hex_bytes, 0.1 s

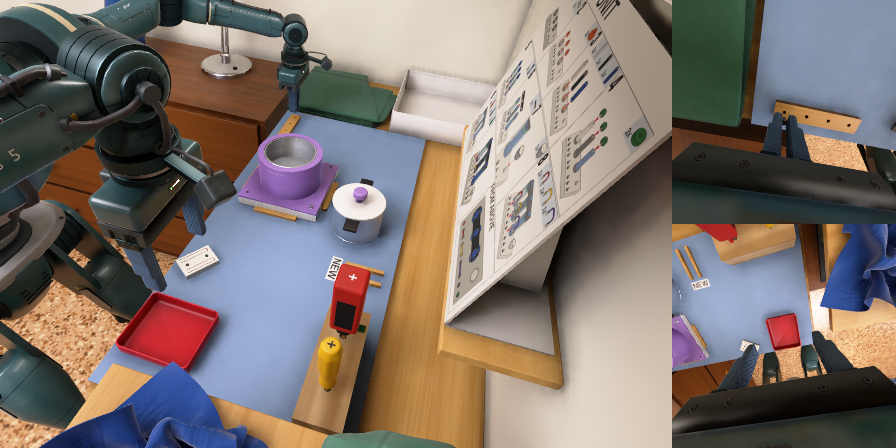R -157 364 301, 1 100 0, -28 1 -96, 76. L -77 596 1042, -1 100 1, -29 0 -96, 8. Base. Camera 654, 5 71 70, 100 -7 0

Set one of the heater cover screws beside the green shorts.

8008008008008008004F780B809840800800800FFF800800800
